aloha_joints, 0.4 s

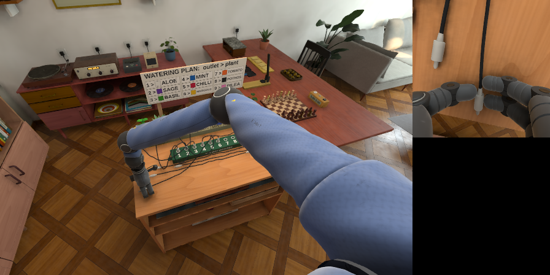R joints 75 -5 -115 75 -63 -7 -31, 663 232 3, -2 2 -100, -93 -37 1, 8, tips 0 -18 159, 15 10 160, -15 15 160. Torso joints 905. Base. Camera 137 -13 921, 68 -10 -73, -14 -99 0
[1.312, -0.084, -1.999, 1.303, -1.093, -0.130, -0.545, 0.05, 0.000, -0.018, 0.159, 0.015, 0.010, 0.160, -0.015, 0.015, 0.160, 0.905, 0.000, 0.000, 0.000]

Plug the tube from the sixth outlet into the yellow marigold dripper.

[1.312, -0.085, -1.999, 1.301, -1.092, -0.130, -0.547, 0.03, 0.000, -0.018, 0.159, 0.015, 0.002, 0.160, -0.015, 0.015, 0.160, 0.905, 0.000, 0.000, 0.000]
